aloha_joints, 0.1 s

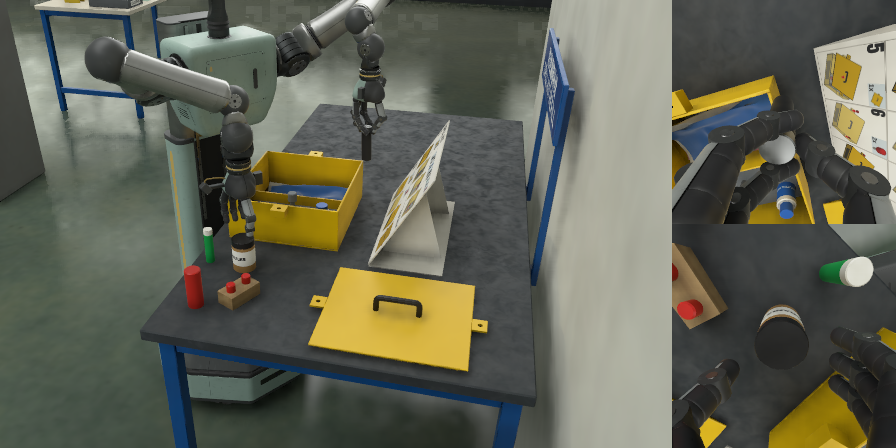R joints 126 39 -129 110 -67 20 -13, 506 -243 128, -1 0 -100, -98 20 1, 77, tips 0 -48 145, 23 47 147, 0 47 147, -23 47 146. L joints 144 48 -126 125 -76 32 -5, 428 254 238, 1 -1 -100, 96 27 1, 24, tips 0 17 144, 23 6 142, 0 -25 147, -23 8 142. Torso joints 667. Base. Camera 1702 -969 912, -66 57 -49, 65 76 1
[2.517, 0.840, -2.191, 2.185, -1.335, 0.550, -0.079, 0.19, 0.000, 0.017, 0.144, 0.023, 0.006, 0.142, 0.000, -0.025, 0.147, -0.023, 0.008, 0.142, 2.191, 0.686, -2.259, 1.922, -1.168, 0.358, -0.233, 0.61, 0.000, -0.048, 0.145, 0.023, 0.047, 0.147, 0.000, 0.047, 0.147, -0.023, 0.047, 0.146, 0.667, 0.000, 0.000, 0.000]

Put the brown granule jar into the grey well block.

[2.518, 0.840, -2.190, 2.185, -1.335, 0.550, -0.079, 0.07, 0.000, 0.004, 0.139, 0.023, 0.006, 0.142, 0.000, -0.003, 0.139, -0.023, 0.008, 0.142, 2.185, 0.689, -2.262, 1.923, -1.164, 0.348, -0.234, 0.61, 0.000, -0.048, 0.145, 0.023, 0.047, 0.147, 0.000, 0.047, 0.147, -0.023, 0.047, 0.146, 0.667, 0.000, 0.000, 0.000]
